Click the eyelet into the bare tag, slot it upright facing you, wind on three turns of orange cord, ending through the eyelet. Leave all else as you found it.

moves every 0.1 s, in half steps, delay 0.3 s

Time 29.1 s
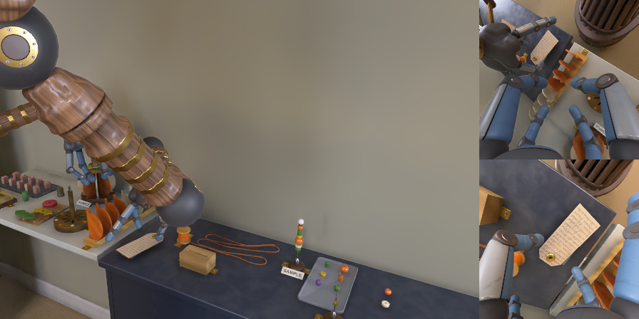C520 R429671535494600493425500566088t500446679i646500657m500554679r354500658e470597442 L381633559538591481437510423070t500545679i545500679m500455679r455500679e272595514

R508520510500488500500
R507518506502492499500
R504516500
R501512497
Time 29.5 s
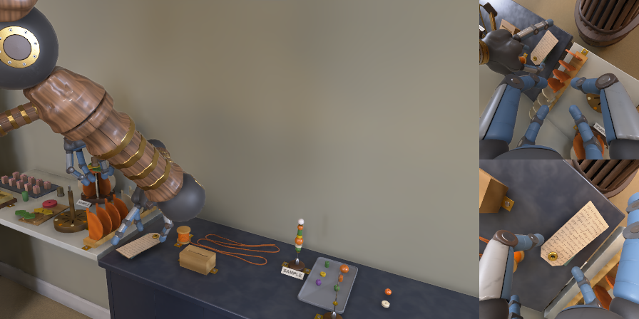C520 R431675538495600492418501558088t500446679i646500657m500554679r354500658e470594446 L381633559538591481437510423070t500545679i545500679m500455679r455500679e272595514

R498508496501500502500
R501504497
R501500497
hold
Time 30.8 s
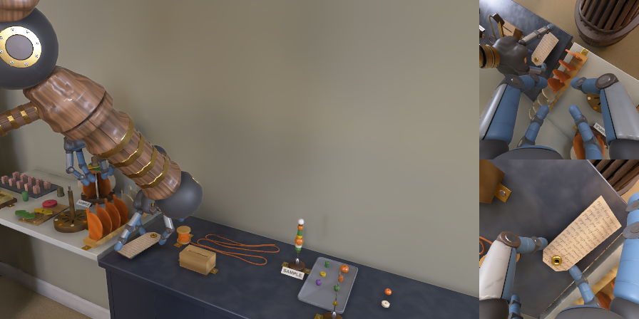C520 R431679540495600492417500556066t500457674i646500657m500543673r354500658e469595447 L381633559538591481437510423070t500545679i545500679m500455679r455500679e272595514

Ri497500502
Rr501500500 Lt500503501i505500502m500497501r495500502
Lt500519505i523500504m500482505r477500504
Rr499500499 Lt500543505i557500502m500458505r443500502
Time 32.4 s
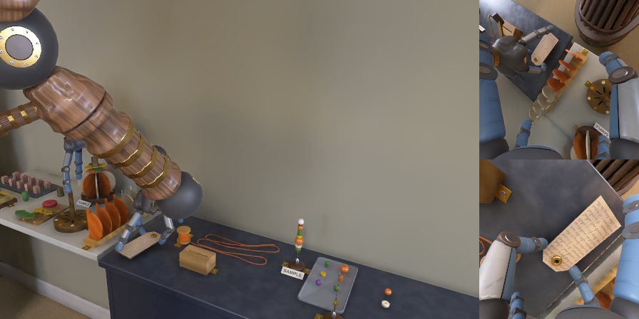C520 R431679540495600493417500556067t500457676i641500661m500543675r359500662e469595447 L381633559538591481437510423192t500605679i646500658m500394679r354500658e272595514

R494458490 Lt500495500m500511500
R492454486 Lt500495500m500512500
R490450480 Lt500493500m500511500
R486450478 Lt500493500m500511500
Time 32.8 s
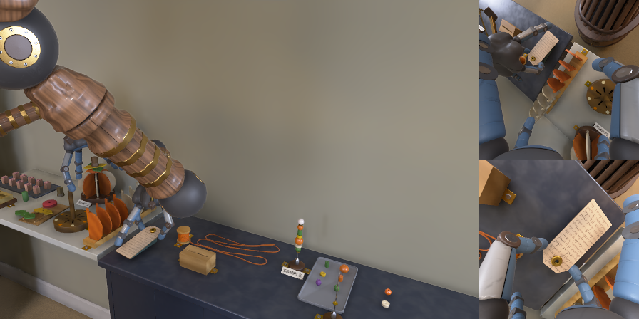C520 R430672539495600493417500556067t500456676i641500661m500543675r359500662e472593446 L381633559538591481437510423167t500594679i646500658m500407679r354500658e272595514

R485452476 Lt500492500m500511500
R486460478 Lt500492500m500512500
R488474481 Lt500492500m500512500
R493486488 Lt500492500m500512500
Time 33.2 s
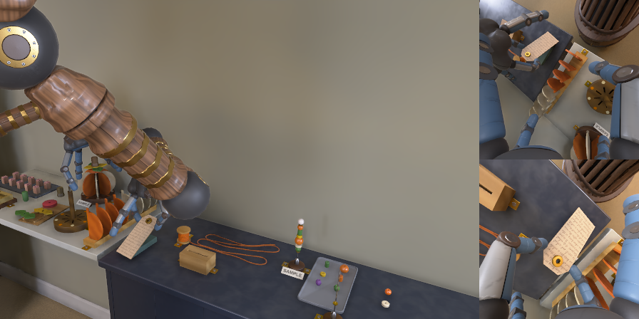C520 R427661535495600493417499556067t500456676i641500661m500543675r359500662e473594444 L381633559538591481437510423145t500586679i646500658m500421679r354500658e272595514

Lt500492500m500512500
Lt500492500m500512500
R501498497 Lt500491500m500512500
Lt500489500m500513500
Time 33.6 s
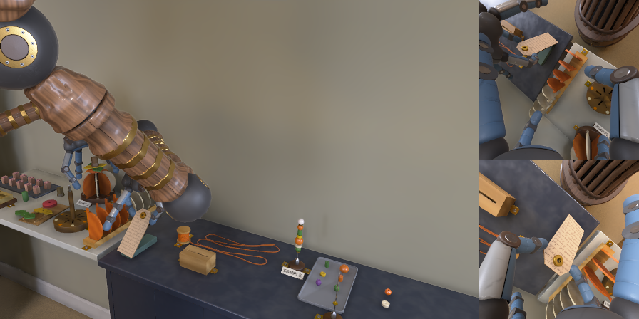C520 R425656532495600493417500556067t500457676i641500661m500543675r359500662e474594443 L381633559538591481437510423122t500576679i646500658m500435679r354500658e272595514

Lt500488500m500513498
Lt500488500m500513493
Lt500488500m500512488
Lt500488500m500511486
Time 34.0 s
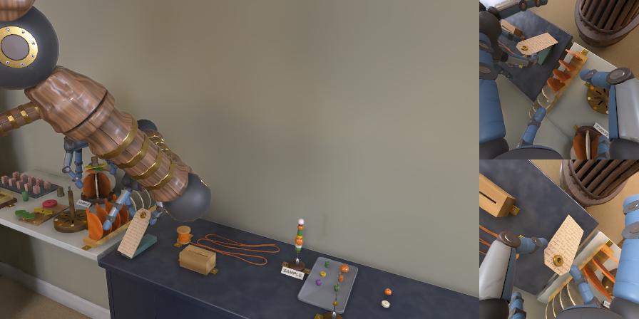C520 R425656532495600493417500556067t500457676i641500661m500543675r359500662e474594443 L381633559538591481437510423095t500564679i646500658m500449679r354500658e272595514

Lt500487495m500511490
Lt500487490m500511495
Lt500489488m500511498
Lt500489488m500512499
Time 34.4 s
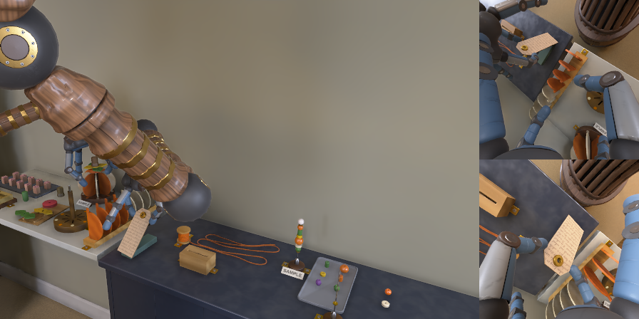C520 R425656532495600493417500556067t500457676i641500661m500543675r359500662e474594443 L381633559538591481437510423065t500549679i646500658m500465666r354500658e272595514

Lt500489493m500505500
Lm500505500
Lt500494499m500503500
Lt500496500
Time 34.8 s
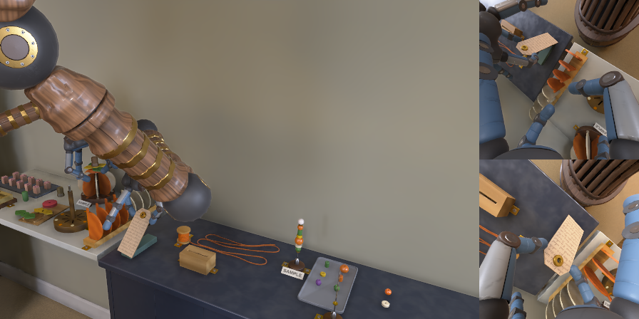C520 R425656532495600493417500556067t500457676i641500661m500543675r359500662e474594443 L381633559538591481437510423037t500534665i646500658m500477663r354500658e272595514

Lt500496500
Lt500495500
Lt500494500
R501498497t500502499m500497499 Lt500499499m500501499
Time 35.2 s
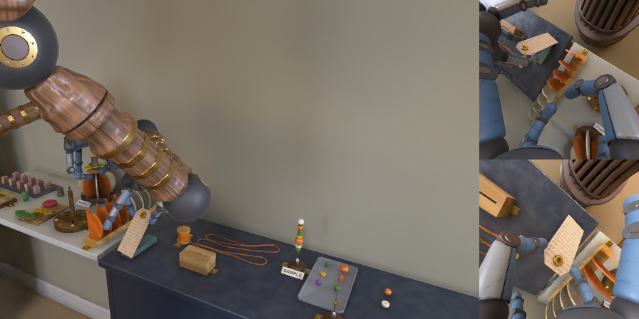C520 R425656532495600493417500556067t500457676i641500661m500543675r359500662e474594443 L381633559538591481437510423025t500526663i646500658m500481663r354500658e272595514

R501494497t500505498i497500502m500493497r499500499 L501496493501504497500t500498498i497500502m500504498r502500502
R501488497t500508497i494500504m500488496r503500502 L502494488501510493500t500498500i500500499m499500500r500500499
R504476494502500499500t500508497i492500506m500488495r506500505e511488506 L503490481500520485500i501500499m500499501
R508464492503498497500i493500505m500489496r507500505 L504484474501532476500m500498501r500500499
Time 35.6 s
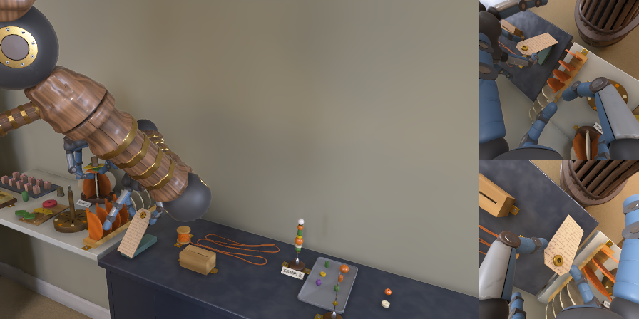C520 R425656532495600493417500556067t500457675i641500661m500543675r359500662e474594443 L381633559538591481437510423020t500521663i646500658m500481663r354500658e272595514

R520456485508498494500i493500505r505500503 L505482472505540470500r495500496
R534452477516496491500i492500505r504500503 L507482469506544467500r495500496
R550456470521494489500i492500505r506500504 L508482466509546466500
R561464464523494488500i492500505r507500504 L510482468514546466500r498500498
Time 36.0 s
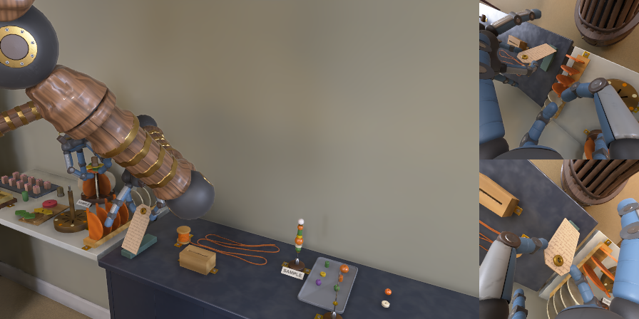C520 R427650531497600495416500555065t500457675i634500667m500542675r367500668e477592442 L382630555546585474425521437018t500519663i647500657m500482663r359500662e270597510

R565470460524494485500i493500504r502500501 L508480468516544465500
R565474460524494484500i493500504 L508480466518544464500e498504490
R566478461524496484500i493500504 L506482467522542465500e498506490
R566482461524496485500e541492411 L507482469525540466500e501508487
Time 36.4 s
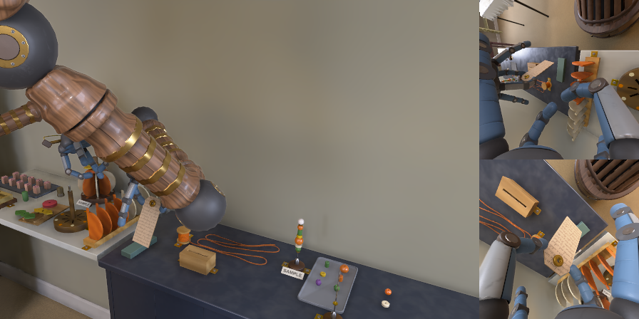C520 R439641525505599512414498551065t500457675i625500672m500542675r377500675e486594425 L384626548556574463417546468018t500519663i646500657m500481663r354500658e269599506

R567488459524494484500 L508482468524534468500
R569490458524494484500 L508482468520528474500
R568496461522496484500 L506486474513518484500
R563502463518496486500 L503490481508508492500
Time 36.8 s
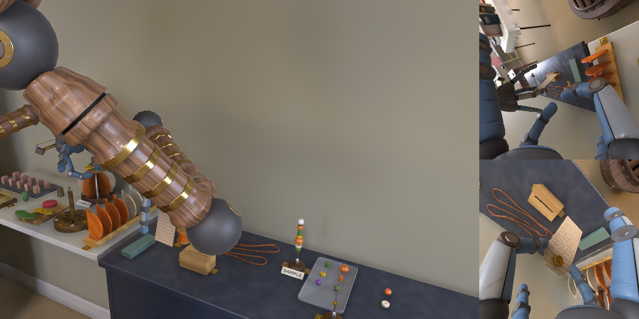C520 R454636518516593532412499548065t500457675i617500676m500542675r376500674e494593404 L386622541562565456429570504018t500519663i646500657m500481663r354500658e269601502

R550510470513498490500 L501494491503504497500
R534514477508498494500
R521514487
R510510494502500499500
